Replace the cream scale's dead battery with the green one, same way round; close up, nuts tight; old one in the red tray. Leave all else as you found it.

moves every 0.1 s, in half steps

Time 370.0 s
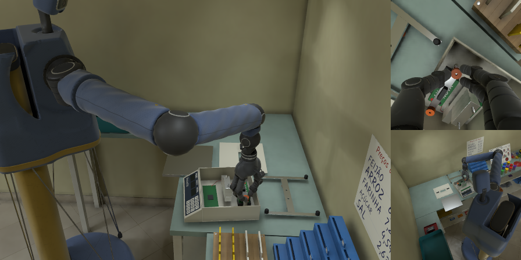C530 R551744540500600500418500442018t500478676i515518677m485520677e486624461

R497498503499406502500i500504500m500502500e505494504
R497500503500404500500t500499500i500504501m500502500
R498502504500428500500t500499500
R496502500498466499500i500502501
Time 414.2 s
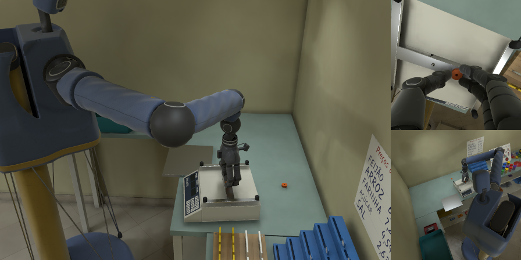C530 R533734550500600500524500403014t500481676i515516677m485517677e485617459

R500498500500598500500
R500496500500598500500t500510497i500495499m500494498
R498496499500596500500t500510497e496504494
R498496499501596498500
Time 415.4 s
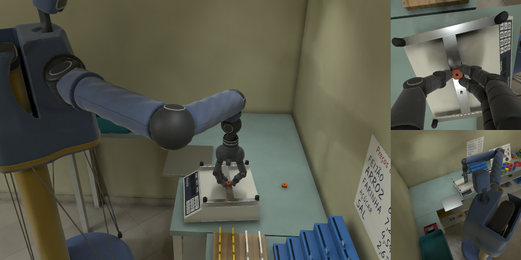C530 R534734549500600500405500531012t500482676i515516677m485517677e484619459

R497498501501596498500e497502497
R496498500501596498500
R496496500502596501500
R497498501502596501500
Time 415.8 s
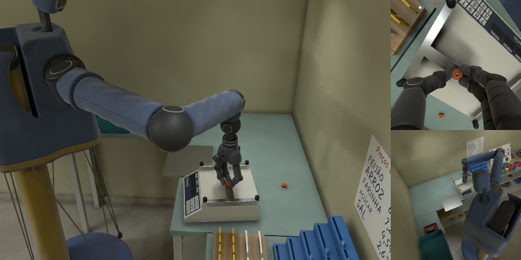C530 R534734549500600500448500586012t500482676i515516677m485517678e484620458

R497498501500596500500e500500500
R497496501500594500500
R497496503500596500500
R497498501500596500500
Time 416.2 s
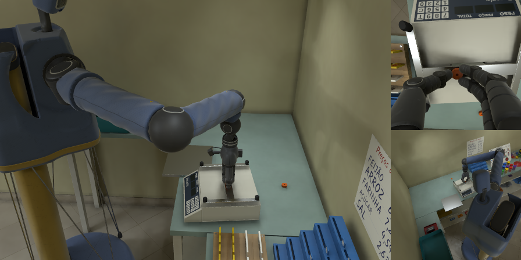C530 R533734549500600500516500599012t500482676i515516677m485517677e484620458

R497498501501596498500e498502499
R497496501503598499500
R499496502502596501500
R499498502500596500500
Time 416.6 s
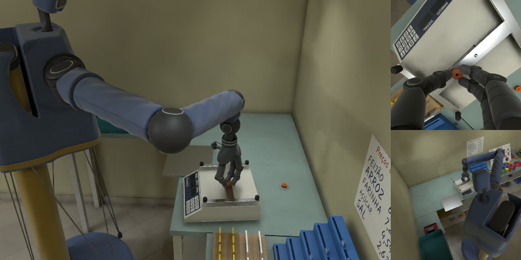C530 R533734549500600500576500564012t500481676i515516677m485516677e483621458

R498496504500596500500e500500500
R499496502501596498500
R499496502501592498500
R499498502500564500500
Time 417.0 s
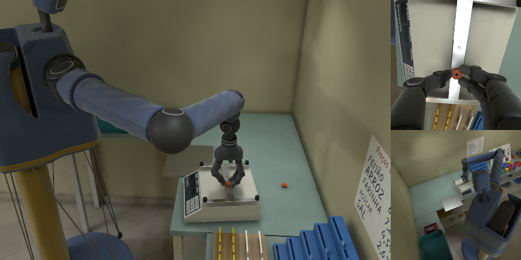C530 R533734550500600500600500500012t500481676i515516677m485516677e484621458

R500496500500528500500
hold
hold
R498498499500496500500t500509497i500496499m500495498
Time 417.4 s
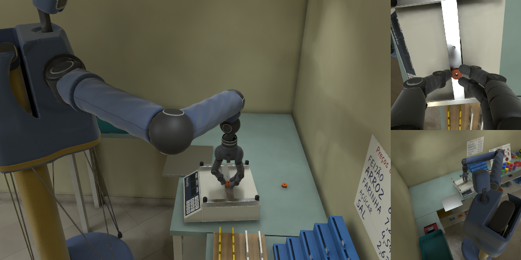C530 R533734550500600500599500488012t500481676i515515677m485516677e484622458

R497496501500494500500t500504499i500498500m500498499
R497494501500492500500t500499500i500501500m500501500
R498492499501484498500t500498500i500502500m500502500e497492501
R498492499499454497500t500497500i500503500m500503500
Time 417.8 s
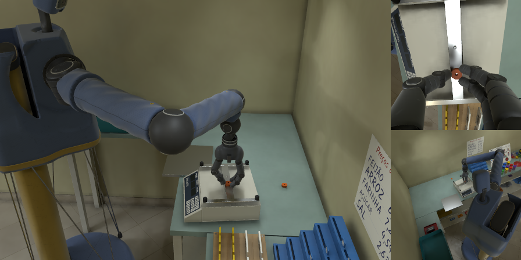C530 R533734550500600500600500494016t500479677i515517677m485517678e484621458

R497494501498420499500t500497500i500503500m500503500
R497498501498404499500
R498498499500402500500i500502500m500503500
R499496497500402500500i500503500e495498496
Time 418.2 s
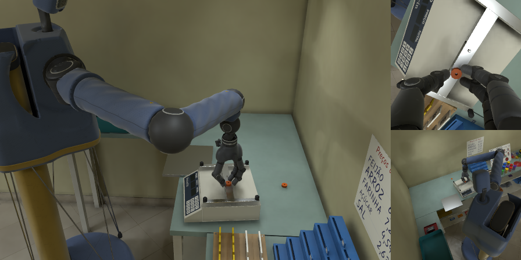C530 R533734549500600500583500555021t500476677i515520677m485520678e483621458

R498496499498402499500
R497496501498400499500m500502501
R499496502498400499500i500501501e500498500
R500496500500402500500
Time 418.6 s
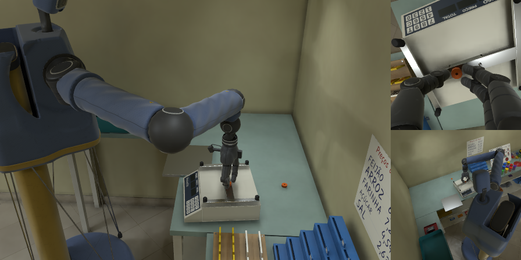C530 R533734549500600500525500597024t500476677i515522678m485523678e483620458

R499496502500402500500
R497498501498402499500e500498500
R499498502498402499500
R499496502498402499500
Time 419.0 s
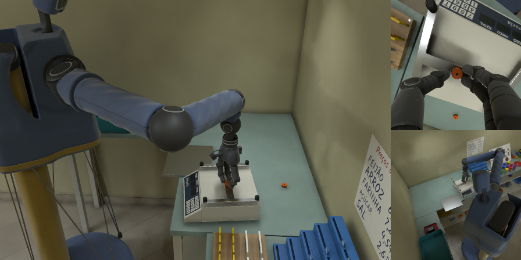C530 R534734549500600500455500589024t500476677i515523678m485523678e484619458

R499496502500402500500e500496500
R498496504500400500500
R498496504498400499500
R497498503498400499500
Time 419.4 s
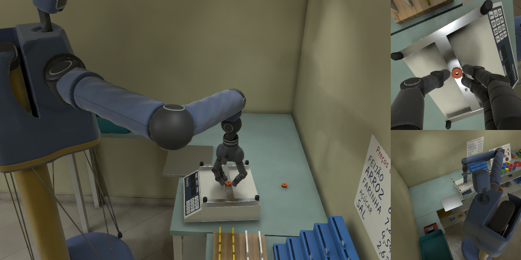C530 R534734549500600500407500537024t500476677i515523678m485523678e484619459

R498496504500402500500e500496500
R497496503500400500500
R497496501499402497500
R497498501499402497500e498498499
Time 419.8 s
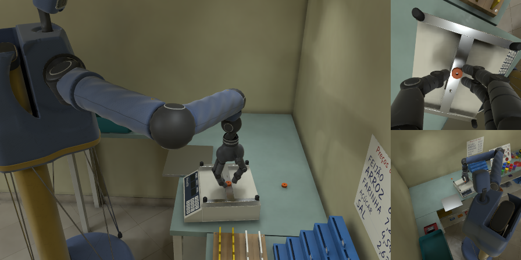C530 R534734550500600500406500466024t500476677i515523678m485523678e484618459

R497496503500400500500
R497496503500400500500
R495496502498400499500
R495498502498402499500e499496497
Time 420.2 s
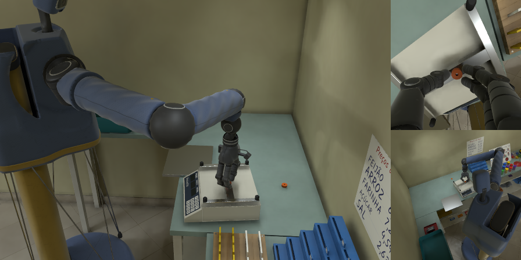C530 R534734550500600500453500412024t500476677i515523678m485523678e484618459

R495496502498402499500
R496496500500402500500
R496498500500400500500e498498499
R496498500500400500500
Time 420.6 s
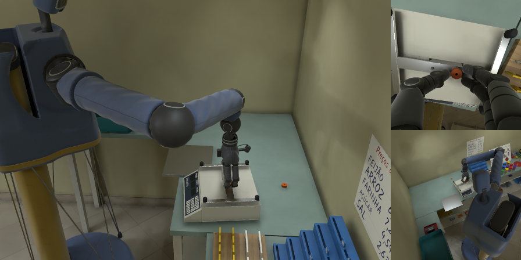C530 R533734550500600500524500403024t500476677i515523678m485523678e484617459

R497498501498402499500
R496502500498404499500
R497500501500434500500e497498497
R497498501500472500500
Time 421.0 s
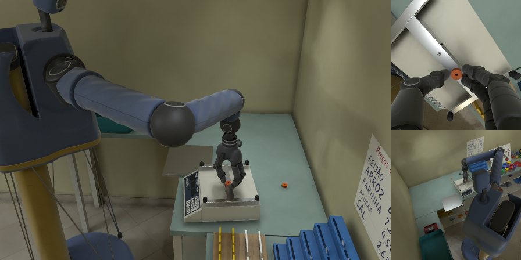C530 R533735550500600500577500436024t500476677i515523678m485523678e485616459

R497496501
hold
hold
hold
R497496501500502500500t500505500i500494500m500494500
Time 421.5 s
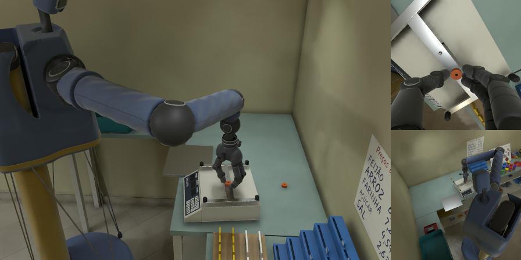C530 R533735550500600500578500438024t500476677i515523678m485523678e485616460

R497496501500504500500
R497496501500506500500t500501499i500499499m500498499
R497496501500510500500t500503499i500499499m500498499
R497498501500512500500t500507497i500496498m500496498
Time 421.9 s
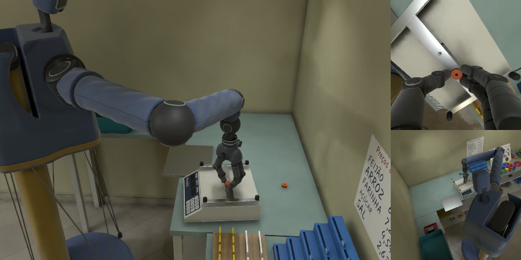C530 R533734550500600500575500434018t500478676i515519678m485519678e485616460

R499498502500514500500t500511496i500492497m500492497
R500496500500520500500
R500496500501530498500t500511496m500493498
R499496502501556498500
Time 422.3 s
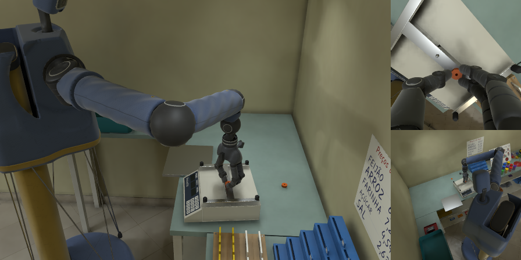C530 R533735550500600500565500424013t500480676i515516677m485516677e484617459

R499496502500582500500m500495498e499502497
R502496501500594500500m500495498
R502496501500596500500
R500496500500596500500e500504500
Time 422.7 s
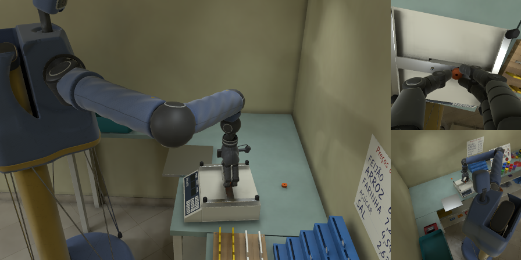C530 R533735550500600500507500400013t500481676i515516677m485516677e485617460

R500496500500598500500
R500496500501598498500
R500496500501598498500e498504499
R500496500500598500500
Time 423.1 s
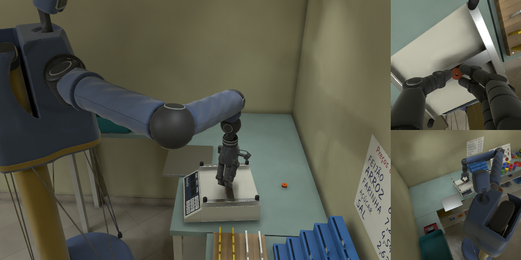C530 R534735550500600500440500420012t500481676i515516677m485516677e484618459

R500496500500598500500
R499496497500596500500e497504497
R499496497500596500500
R498496499500596500500
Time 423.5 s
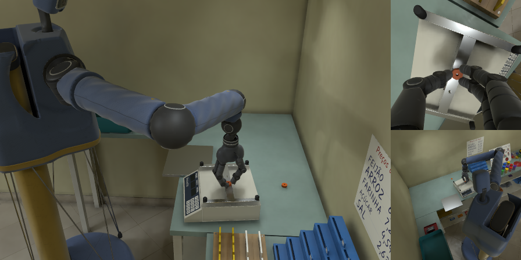C530 R534735550500600500402500478012t500482676i515517677m485517677e484618459

R496496498500596500500e497504497
R496496498500596500500
R496496500500596500500
R496496500500596500500e496504494
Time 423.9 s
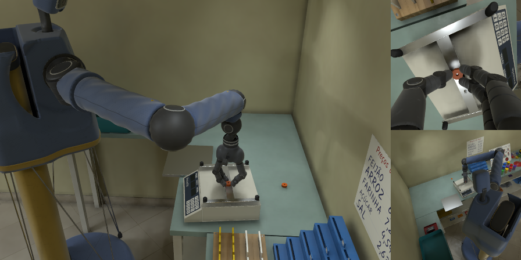C530 R534735549500600500412500547012t500482676i515517677m485517677e484619459

R496496500500596500500
R497496501500596500500
R497496501500596500500e496504494
R497496501503596499500
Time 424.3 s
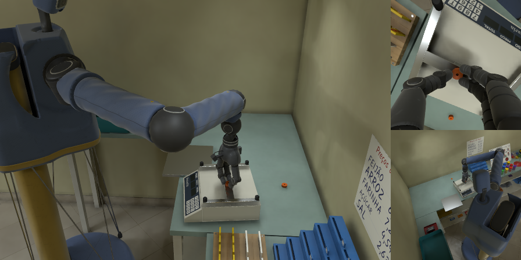C530 R534735549500600500464500593012t500482675i515517677m485517677e484620458

R497496503502596501500
R497496503500596500500e499500497
R497496503500596500500
R498496504500596500500
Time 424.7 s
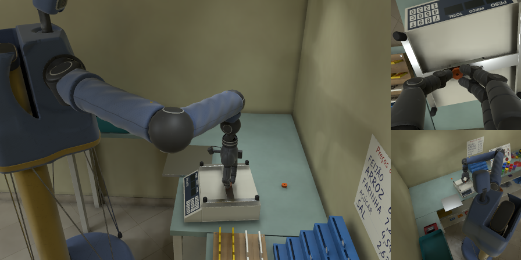C530 R533735549500600500532500595012t500482676i515517677m485517677e484620458

R498496504500596500500e498502495
R498496504501596498500
R498496504501598498500
R499496502502596501500e498502499
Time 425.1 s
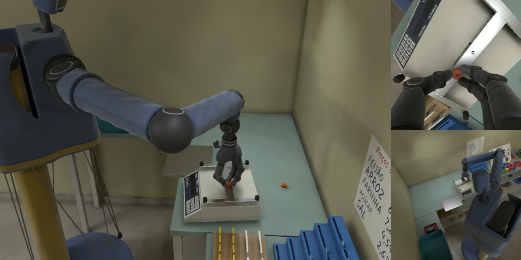C530 R533735549500600500586500551012t500482676i515516677m485516677e484621458

R499496502502596501500
R501496503500594500500
R501496503501564498500
R499496502501528498500
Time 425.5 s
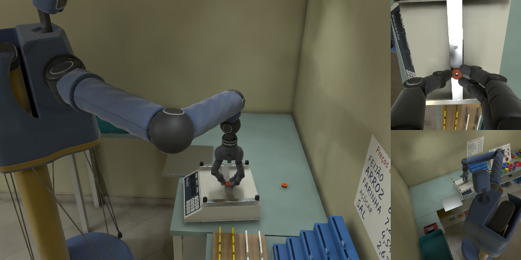C530 R533735550500600500600500491012t500481676i515516677m485516677e484621458

hold
hold
R500496500500496500500t500508497i500495499
R500494500t500503499i500498500m500498500
